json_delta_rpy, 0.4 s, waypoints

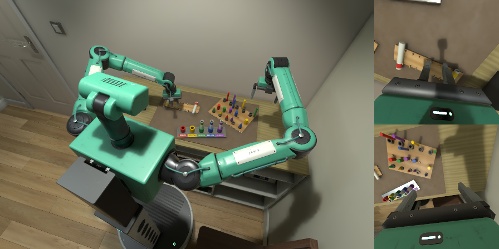R 649 -412 282, -1 0 -100, 18 -98 -1, 110. L 570 86 80, 6 -12 -99, -38 92 -13, 30. Base. Camera -183 -379 1044, 53 27 -80, 44 -90 -1

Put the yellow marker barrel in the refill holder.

{"right": {"position": {"x": -0.1, "y": 0.3, "z": 0.0}}, "left": {"position": {"x": 25.1, "y": 77.6, "z": -11.8}, "rotation": {"roll": 14.9, "pitch": -17.9, "yaw": -11.3}}, "base": {"forward": -0.1, "left": 0.0, "turn_left": 0.0}}
